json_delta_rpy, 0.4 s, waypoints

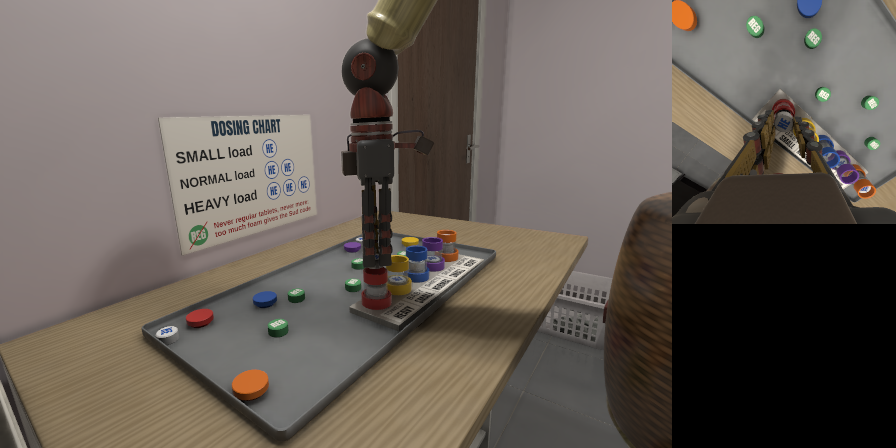R 485 247 114, 0 0 -100, 77 -64 0, 30. Camera 108 681 316, 71 -66 -26, -69 -72 -5

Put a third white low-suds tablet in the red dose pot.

{"arm": {"position": {"x": -1.2, "y": -0.4, "z": -13.6}, "rotation": {"roll": -0.1, "pitch": 0.2, "yaw": 0.0}, "grip": 0.33}}
